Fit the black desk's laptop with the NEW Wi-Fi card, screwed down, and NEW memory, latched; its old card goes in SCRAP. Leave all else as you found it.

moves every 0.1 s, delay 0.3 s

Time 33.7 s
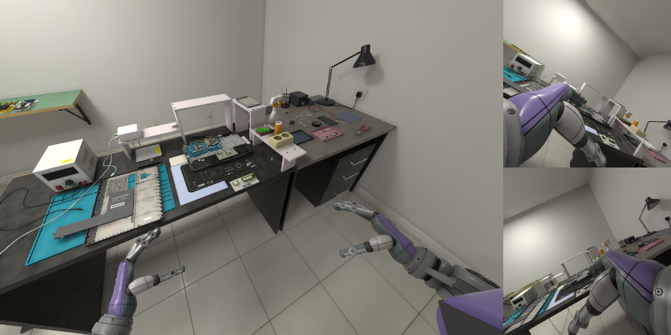C542 R553600306409534524514470594096t515488623i521606624m504606625r487607622e610564206 L443612298564521573567531432096t515512623i521394624m504394625r487393622e427592175 E493542

hold
R500504500e502500502 L500504500
R500512499499500500500e506500506 L500512499499500500500e493506500
R500520499e508504509 L500520499e489512501
R500523500e507509510 L500523499e490516502
R500522500e505512509 L500522500e492517503
R500519500e504511507 L500519501e493517503
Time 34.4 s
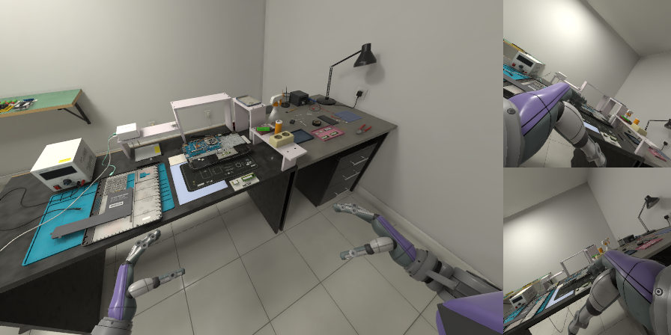C542 R553600304409535524514471595096t515488623i521606624m504606625r487607622e612561206 L443613296564522573567531432096t515512623i521394624m504394625r487393622e427590174 E493542

R499513501501500500500e504508506 L500513501501500500500e493515502
Re504502505 L500504501e493507501
L500500501
hold
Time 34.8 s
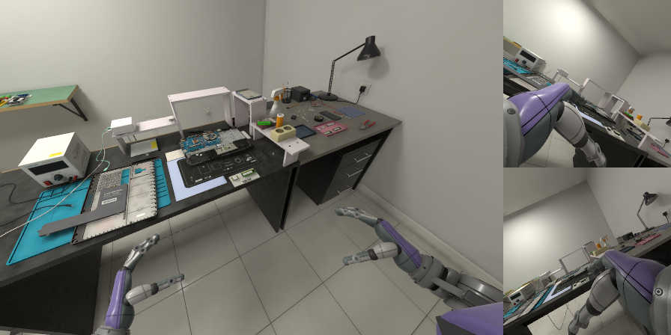C542 R554600302409534524514470595096t515488623i521606624m504606625r487607622e614556207 L443612293564522573567531432096t515512623i521394624m504394625r487393622e423587172 E493542

hold
hold
hold
hold
R499500502
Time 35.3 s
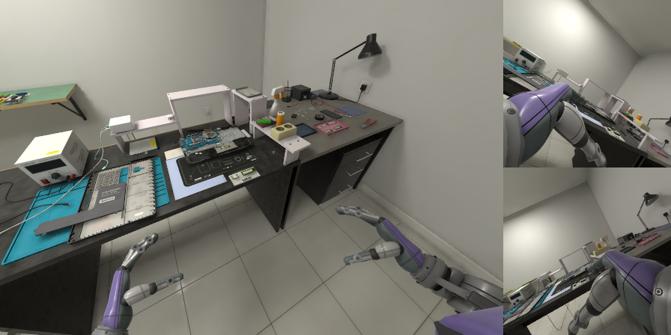C542 R553599301409534524513470594096t515488623i521606624m504606625r487607622e616555208 L443611293564521573567531432096t515512623i521394624m504394625r487393622e421587172 E493542

R498500504500501501500
R497500505499502501500
R496501506499502501500
R495500508499502502500
R493500511498502503500
R492499512498502503500
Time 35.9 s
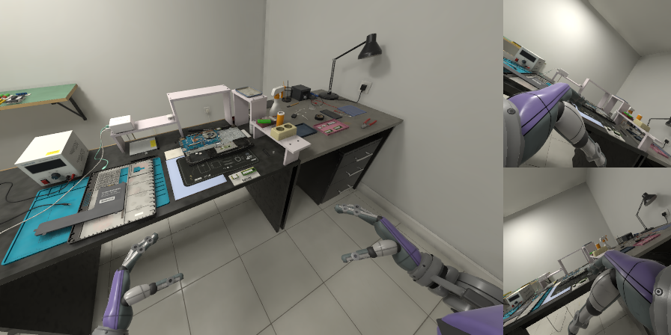C542 R553599303409534525515470594096t515488623i521606624m504606625r487607622e615556209 L443611293564521573567531432096t515512623i521394624m504394625r487393622e421587172 E493542

R490499513498503502500
R488499514497503503500
R487498515497502504500
R485497516497502504500
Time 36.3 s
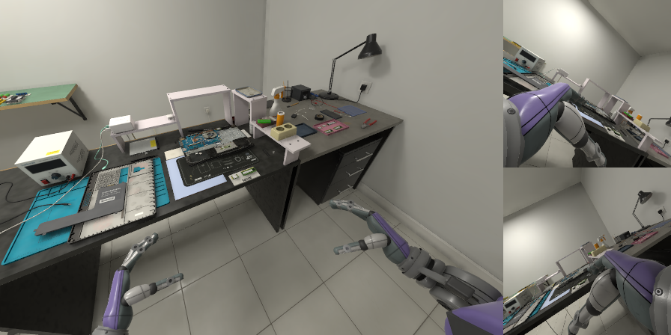C542 R550598307409531527519473594096t515488623i521606624m504606625r487607622e614560211 L443611293564521573567531432096t515512623i521394624m504394625r487393622e421587172 E493542

R483496517496502504500
R481495517496502504500
R479494517496501503500
R475493518496500503500
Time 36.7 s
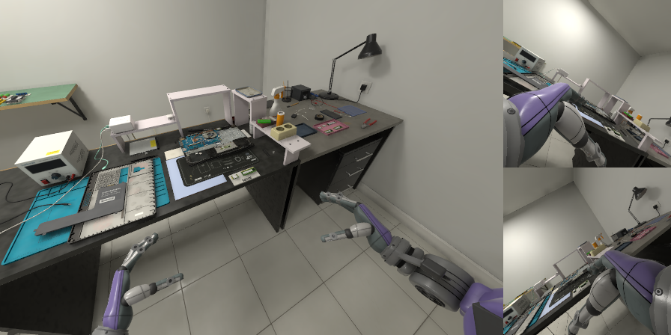C542 R544597314408527529524478595096t515488623i521606624m504606625r487607622e613566215 L443611293564521573567531432096t515512623i521394624m504394625r487393622e421587172 E493542

R473491518496499504500
R471489517495499504500
R470489515495498502500
R468487514495497501500
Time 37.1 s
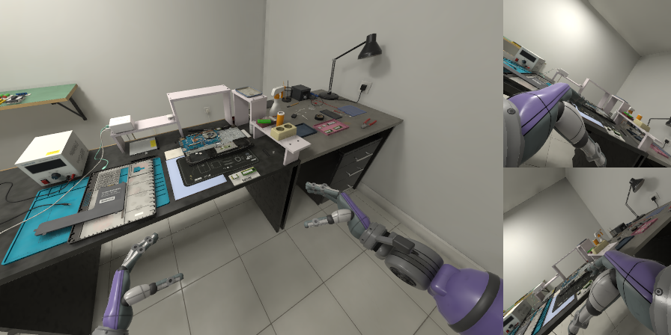C542 R534595322407523529526486596096t515488623i521606624m504606625r487607622e610574223 L443611293564521573567531432096t515512623i521394624m504394625r487393622e421587172 E493542

R465485512495496501500
R464484510495495500500
R463483508495494499500e491502537
R464483505496494498500e491498538
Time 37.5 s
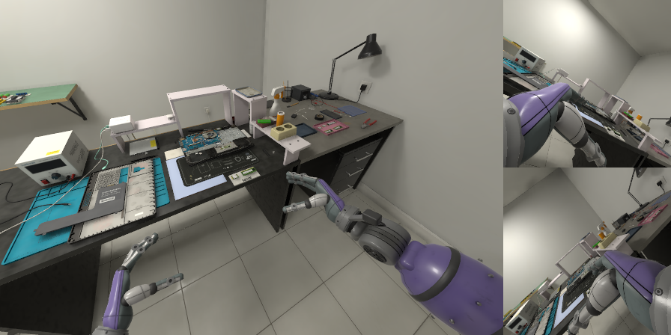C542 R521589329405521524523494597096t515488623i521606624m504606625r487607622e606580235 L443611293564521573567531432096t515512623i521394624m504394625r487393622e421587172 E493542

R464482503496493496500e490495538
R466482500496493494500e489492538
R467483497497493492500e489489538
R469484495498493491500e489486538
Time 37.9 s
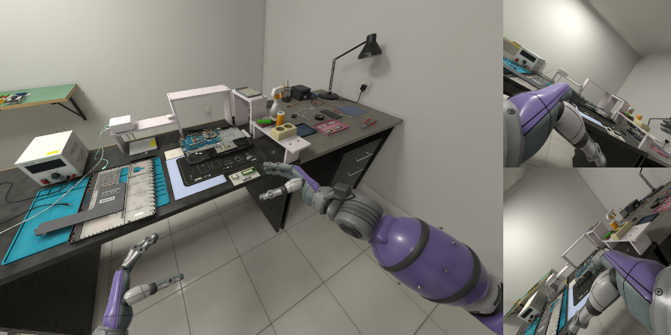C542 R504582332404523514514501599096t515488623i521606624m504606625r487607622e601582251 L443611293564521573567531432096t515512623i521394624m504394625r487393622e421587172 E493542

R473485494499494490500e490482537
R477487492499494488500e490478536
R480488492500495486500e489474535
R484490492501496485500e490471532
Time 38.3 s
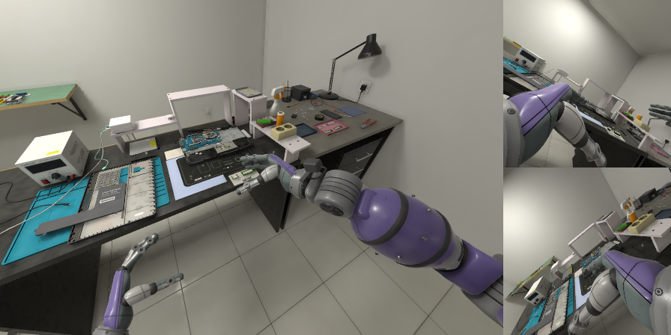C542 R489575331406534502504505600096t515488623i521606624m504606625r487607622e596578268 L443611293564521573567531432096t515512623i521394624m504394625r487393622e421588172 E493542

R489492493502497484500e490469529
R494493494502498484500e491467526
R498493495503499483500e491464524
R502494496504500482500e491463521
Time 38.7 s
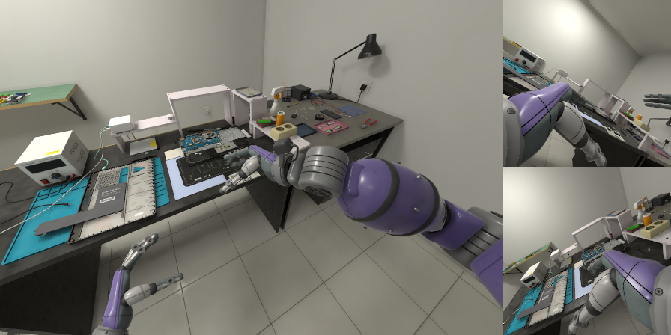C542 R481571327415552495498505600096t515488623i521606624m504606625r487607622e591567283 L443611293564521573567531432096t515512623i521394624m504394625r487393622e421587172 E493542

R506494498505501482500e491461518
R510494500505503482500e494463514
R515493503506504482500e492462511
R517492504507505483500e494463508
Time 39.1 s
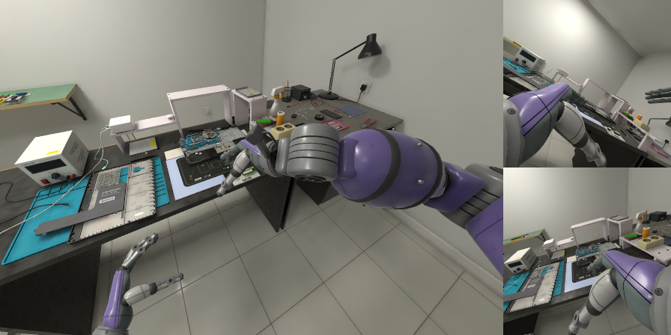C542 R480569325431572497497501600096t515488623i521606624m504606625r487607622e588552293 L443611293564521573567531432096t515512623i521394624m504394625r487393622e421587172 E493542

R519491505507506483500e493463506
R520489505507506484500e493464503
R522488506507507485500e497465500
R523487506507507486500e496467498 Le500499501
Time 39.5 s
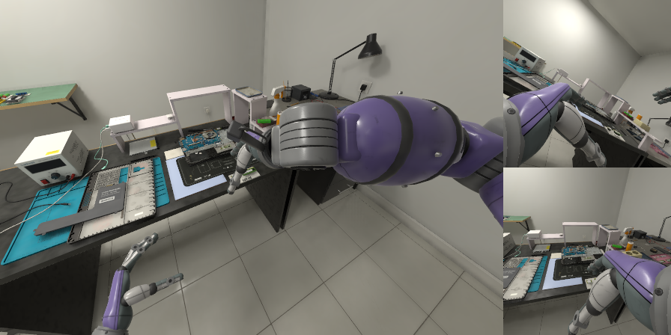C542 R487567326452588508502492600096t515488623i521606624m504606625r487607622e585535298 L443611293564521573567531432096t515512623i521394624m504394625r487393622e421587172 E493542

R523486506507508487500e495469497
R522486505507508488500e496474497
R521485504507507489500e497475495
R520486504506507490500e497478495
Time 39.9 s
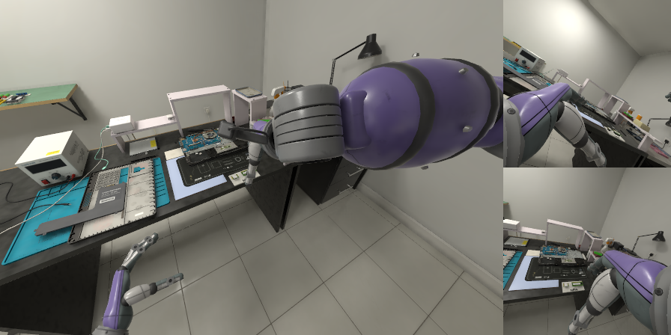C542 R497562329475594521509480598096t515488623i521606624m504606625r487607622e583521298 L443611293564521573567531432096t515512623i521394624m504394625r487393622e421588172 E493542

R519486503505507491500e497481495
R516487503505506492500e498482495
R514489502504505494500e498484494
R512490501504504495500e499487495
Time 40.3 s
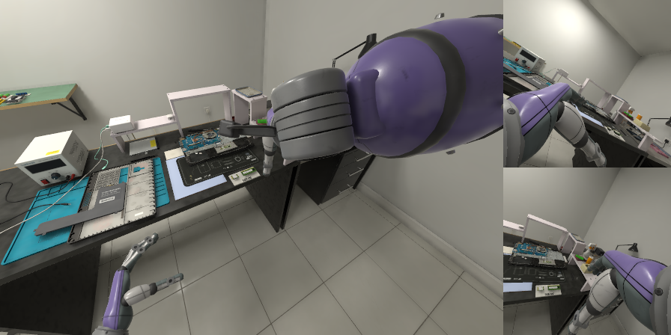C542 R506557331492594532515470594096t515488623i521606624m504606625r487607622e582510296 L443611293564521573567531432096t515512623i521394624m504394625r487393622e421587172 E493542

R510492501503504496500e499489496
R507494501502503497500
R504496501501502498500
R502498500
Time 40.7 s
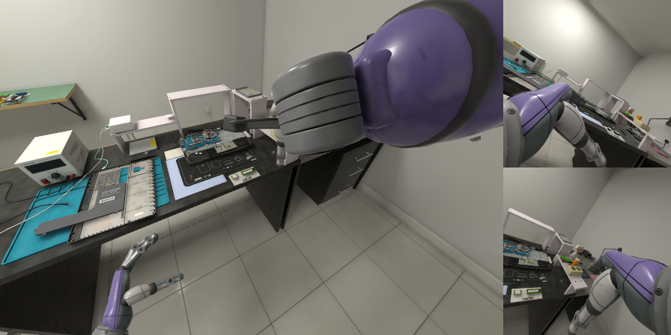C542 R515551333506592539520460590096t515488623i521606624m504606625r487607622e582503294 L443611293564521573567531432096t515512623i521394624m504394625r487393622e421587172 E493542

hold
hold
hold
Li499500500m500507500r500502500
